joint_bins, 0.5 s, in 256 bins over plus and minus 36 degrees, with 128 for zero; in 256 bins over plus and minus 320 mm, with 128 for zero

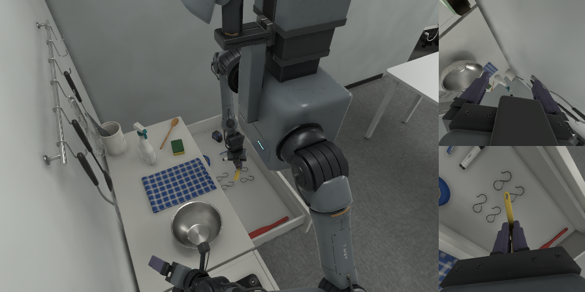R joints -25 63 -61 114 -14 -49 28, -9 -289 189, -14 1 -99, -85 51 12, 11. L joints -4 40 9 121 -69 -7 158, 445 217 517, 47 -70 -54, 58 -21 78, 94. Torso joints 669. Base. Camera 389 550 1346, -22 -64 -73, -94 35 -2

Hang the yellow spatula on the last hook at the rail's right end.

149 208 142 160 91 178 70 2 128 128 128 128 128 128 128 255 128 128 128 128
